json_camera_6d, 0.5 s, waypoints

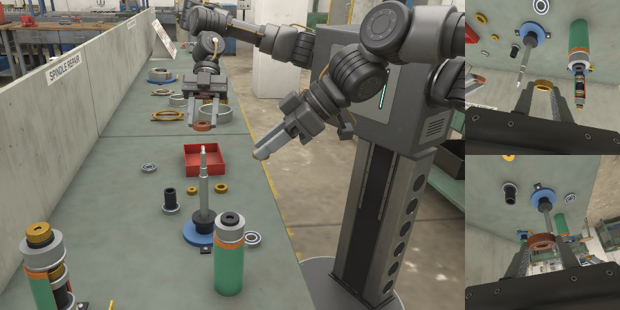R -74 -81 848, -5 94 -33, 100 4 -3, 45. L 55 -12 648, -72 59 37, -10 44 -89, 30. Base. Camera 1353, 2 -90 -44
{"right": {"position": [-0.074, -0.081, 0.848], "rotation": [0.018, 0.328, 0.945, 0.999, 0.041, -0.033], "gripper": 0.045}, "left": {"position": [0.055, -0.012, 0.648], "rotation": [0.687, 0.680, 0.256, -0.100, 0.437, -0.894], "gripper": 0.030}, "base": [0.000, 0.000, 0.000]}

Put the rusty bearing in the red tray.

{"right": {"position": [-0.091, -0.077, 1.048], "rotation": [-0.038, 0.324, 0.945, 0.999, 0.003, 0.039], "gripper": 0.036}, "left": {"position": [0.056, -0.012, 0.648], "rotation": [0.687, 0.680, 0.255, -0.099, 0.436, -0.894], "gripper": 0.000}, "base": [0.000, 0.000, 0.000]}
